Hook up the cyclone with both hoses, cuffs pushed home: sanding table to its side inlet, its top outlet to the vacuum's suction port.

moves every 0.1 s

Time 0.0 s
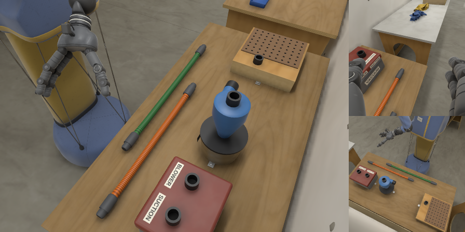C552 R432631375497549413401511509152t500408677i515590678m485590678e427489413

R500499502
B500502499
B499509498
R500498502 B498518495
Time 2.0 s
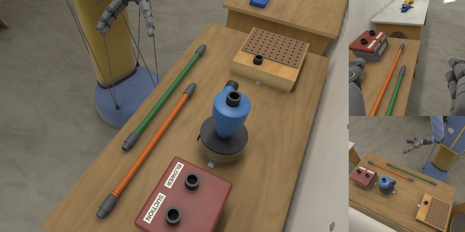C552 R459631446481549415404511527152t500408677i515590678m485590678e461489484

B496544489
B497536491
B497527492
B498519495
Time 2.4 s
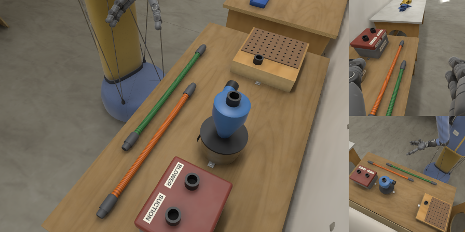C552 R466631458479549416405511530152t500408677i515590678m485590678e468489495

B499510498
hold
hold
hold
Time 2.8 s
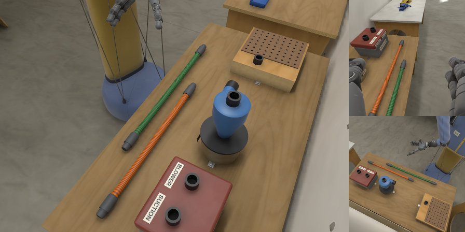C552 R466632459479550416405511531152t500408677i515590678m485590678e469489497

hold
hold
hold
hold
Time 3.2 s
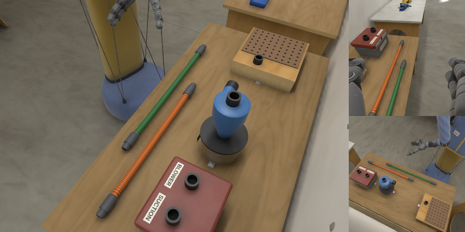C552 R466631459479549416405511530152t500408677i515590678m485590678e469489497

hold
R501498503500504499500t500504500i500496500m500496500e503495510
R503497505501509498500t500512500i500488500m500488500e504489519
R506497509502513497500e502488519
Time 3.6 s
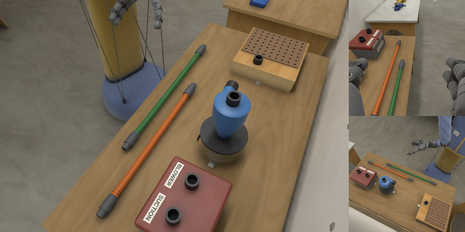C552 R467631460472551418409513539143t500416677i515582679m485582679e470487502

R508499512503516495500t500510499i500490499m500490499e499491513
R510502515504517494500t500508499i500490499m500490499e495494504
R511504518506517494500t500507500i500489500m500489500e492498495
R512507519506517494500t500506500i500488500m500488500e492501489
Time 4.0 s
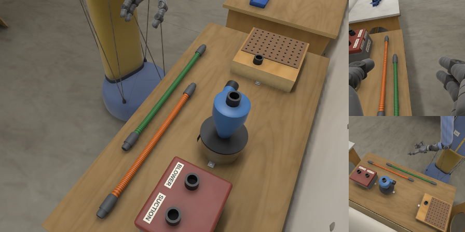C552 R471633467458559431423517561120t500426677i515569678m485569678e469484505

R513508521506516494500t500506500i500488500m500488500e494503487
R514509523507517494500t500507500i500488500m500488500e493505484
R515508523508517494500t500508500i500488500m500488500e492506482
R515510523508516494500t500508500i500489500m500489500
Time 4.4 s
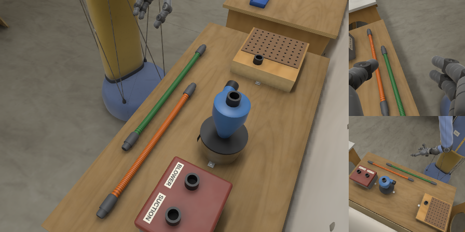C552 R477638476449569449442515580098t500435677i515555678m485555678e467485500

R515511523508516494500t500509500i500495500m500495500
R515511523508516495500t500509500i500495500m500495500
R515512523509516496500t500510500
R515513523509517496500t500498500i500499500m500499500e491524465
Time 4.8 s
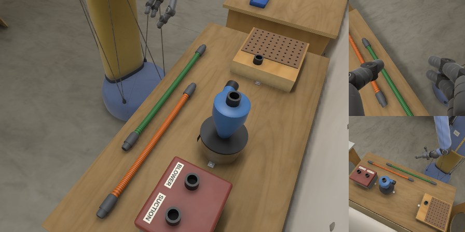C552 R483644486444578472464508593081t500446677i515549678m485549678e464490491

R515513522509517496500t500507500i500492500m500492500
R515514522509516497500t500503500i500499500m500499500
R515514523509516497500
R515514523509516498500t500502500i500503500m500503500
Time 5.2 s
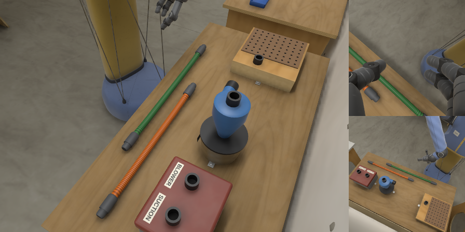C552 R490650496444583496488497599076t500448677i515547678m485547678e461501477

R516515522509517498500
R516516521510517499500
R515516520510517499500e490534469
R515516520509517499500
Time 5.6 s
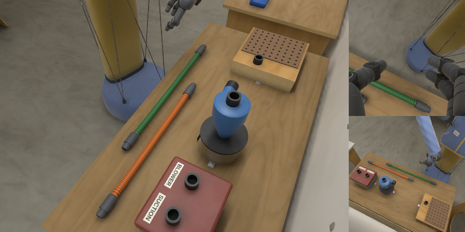C552 R497657505447582521513483598076t500449677i515548678m485548678e457514465

R515516520509516500500
R515517519509516501500
R515517517509517501500
R514517517509518502500
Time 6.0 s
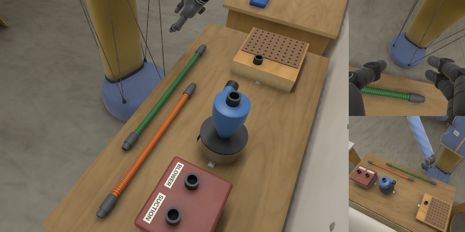C552 R504665513454577544537471588076t500449677i515548678m485548678e453531453

R513518516508517503500
R513518516508517503500e485545478
R514517514507518503500
R513517512507518504500
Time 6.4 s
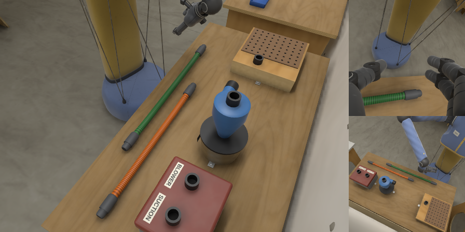C552 R510672520464568563560465572076t500449677i515548678m485548678e446550443

R512517512506517505500
R512517511505517505500
R512516509505518505500
R511516508505518506500
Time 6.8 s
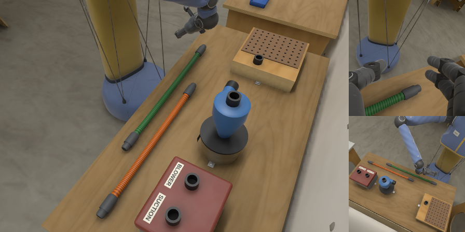C552 R515679524474561575576466555076t500449677i515548678m485548678e438570436

R510516507504518506500
R510515505502518506500e474536492
R509514504502518507500e475532493
R508513503501518507500
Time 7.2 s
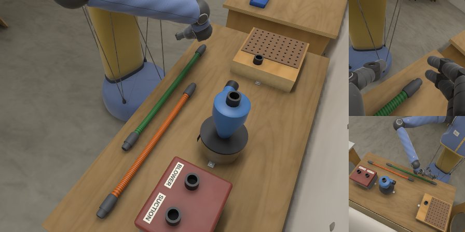C552 R521686526491555583592474528076t500449677i515548678m485548678e428586433

R508513502500518507500
R507513501500517507500
R506513500499517507500
R506512499498518507500
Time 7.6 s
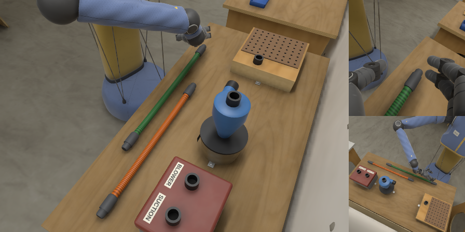C552 R524692525506556583599485503076t500449677i515548678m485548678e418598431

R505511499497518507500
R505510498497517507500e478513499
R505510498496517507500e481509499
R505510497495517506500e480508499
